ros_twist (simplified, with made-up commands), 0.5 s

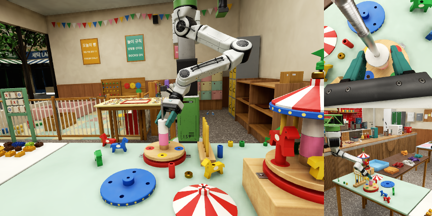R 732 -109 161, 58 -40 -71, -57 -82 0, 53. Base. Camera 1475 7 382, -97 -15 -20, -15 99 -5

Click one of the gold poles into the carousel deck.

twist: {linear: {x: 0.000, y: 0.000, z: 0.152}, angular: {x: 0.00, y: 0.00, z: 0.00}}
gripper: {position: 0.053}
cmd_vel: {linear: {x: 0.000, y: 0.000}, angular: {z: 0.000}}
